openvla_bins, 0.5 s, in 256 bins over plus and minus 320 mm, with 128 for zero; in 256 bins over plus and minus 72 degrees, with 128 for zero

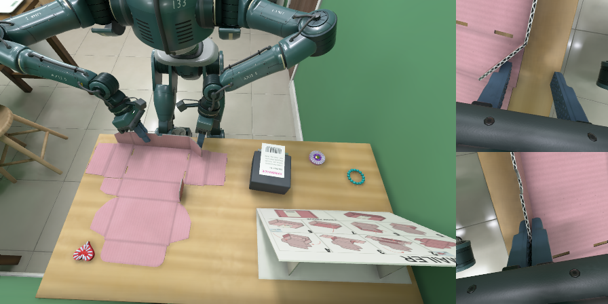R -289 -50 741, 34 68 65, -8 71 -70, 3. L -97 -46 745, -27 66 70, 7 -71 70, 50. Base. Camera 670, 1 -48 -88

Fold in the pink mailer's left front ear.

128 128 128 128 128 128 1 103 128 127 128 128 128 116 128 128 128
